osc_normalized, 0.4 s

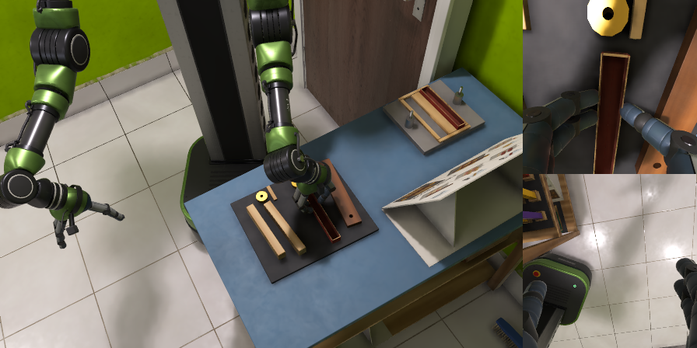R 599 -221 135, 2 0 -100, 45 -89 1, 126, tips 0 -75 146, 12 74 147, -12 74 147. L 472 327 32, 0 0 -100, -46 89 -1, 20, tips 0 19 145, 12 -18 146, -12 -18 146. Base. Camera 1111 340 1122, -55 -12 -82, -5 99 -11

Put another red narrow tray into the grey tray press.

[0.000, 0.000, 0.000, 0.000, 0.000, 0.000, -1.00, 0.000, 0.000, 0.000, 0.000, 0.000, 0.000, 0.000, 0.000, 0.000, -0.125, 0.121, 0.172, 0.000, 0.000, 0.000, 0.92, 0.000, 0.000, 0.000, 0.000, 0.000, 0.000, 0.000, 0.000, 0.000, 0.000, 0.000, 0.000]
